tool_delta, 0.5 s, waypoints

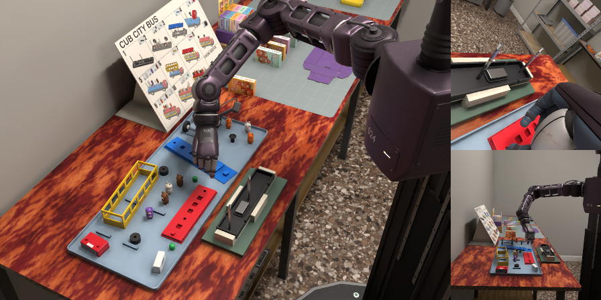R -31 904 957, 0 100 0, 1 0 -100, 13, tips 13 21 104, 13 58 105, 5 36 62, -9 34 55, -18 33 50. Base. Camera 987, 0 66 75, 100 0 0

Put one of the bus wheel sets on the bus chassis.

R501499500500500500501t500500500i500499500m500501500r500500501l501500499 B427473500
